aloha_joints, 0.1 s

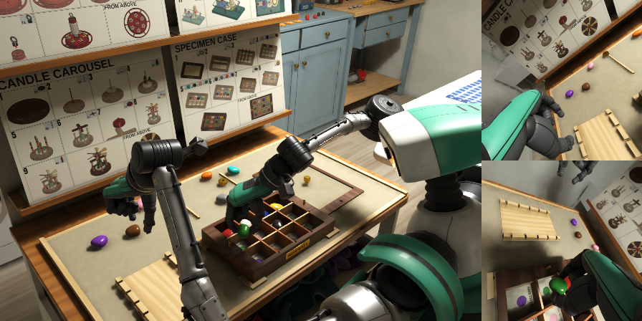R joints 132 3 -89 94 80 -69 57, 480 199 78, 1 0 -100, 77 64 0, 12, tips 15 28 124, 15 66 125, 6 45 63, -10 42 56, -22 41 51. L joints 123 79 -64 97 85 -91 16, 552 421 185, 1 1 -100, -100 1 -1, 22, tips 15 -21 124, 15 -73 126, 6 -43 74, -10 -40 66, -21 -39 60. Torso joints 81. Base. Camera -51 763 709, 60 -62 -50, -72 -70 1
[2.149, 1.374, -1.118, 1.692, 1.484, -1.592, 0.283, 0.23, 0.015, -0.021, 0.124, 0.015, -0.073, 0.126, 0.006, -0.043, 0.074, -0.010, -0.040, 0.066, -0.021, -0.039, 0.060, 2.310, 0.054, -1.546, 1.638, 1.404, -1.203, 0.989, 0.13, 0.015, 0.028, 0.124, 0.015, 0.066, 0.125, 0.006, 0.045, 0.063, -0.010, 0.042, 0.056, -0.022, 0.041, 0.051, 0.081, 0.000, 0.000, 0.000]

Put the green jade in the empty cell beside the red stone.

[2.148, 1.374, -1.118, 1.691, 1.484, -1.591, 0.282, 0.23, 0.015, -0.021, 0.124, 0.015, -0.072, 0.125, 0.006, -0.043, 0.074, -0.010, -0.040, 0.066, -0.021, -0.039, 0.060, 2.301, 0.057, -1.555, 1.647, 1.392, -1.196, 0.997, 0.00, 0.016, 0.037, 0.122, 0.016, 0.056, 0.123, 0.006, 0.045, 0.063, -0.010, 0.041, 0.057, -0.021, 0.041, 0.051, 0.081, 0.000, 0.000, 0.000]
